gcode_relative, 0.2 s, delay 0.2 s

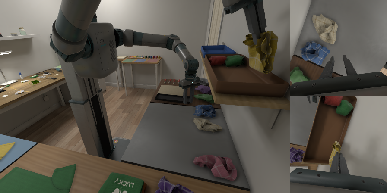R 808 -211 1315, 44 9 -89, 88 17 45, 3. L 620 121 883, 0 0 -100, -82 -57 -1, 37. Camera 591 -768 1377, -27 85 -46, 96 28 -5

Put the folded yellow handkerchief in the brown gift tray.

T1 G91 G1 X1.2 Y-1.0 Z-15.9 A-0.1 B0.7 C0.0 S1.6
